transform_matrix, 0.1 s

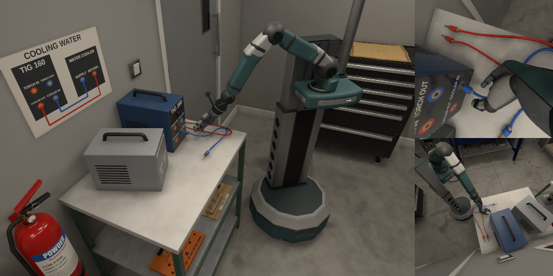R 39 -661 927, 37 -86 -36, -54 12 -83, 20, tips 15 22 125, 15 71 126, 6 43 74. Base. Camera 1212 -798 1725, -80 13 -59, 18 98 -3
matrix: -0.756 -0.541 0.369 0.039 -0.503 0.119 -0.856 -0.661 0.419 -0.833 -0.362 0.927; gripper: 0.020; thumb: 0.015 0.022 0.125; index: 0.015 0.071 0.126; middle: 0.006 0.043 0.074
base: 0.000 0.000 0.000

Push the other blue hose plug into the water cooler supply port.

matrix: -0.649 -0.628 0.428 0.041 -0.566 0.023 -0.824 -0.656 0.508 -0.778 -0.371 0.933; thumb: 0.015 0.022 0.124; index: 0.015 0.071 0.125; middle: 0.006 0.044 0.073
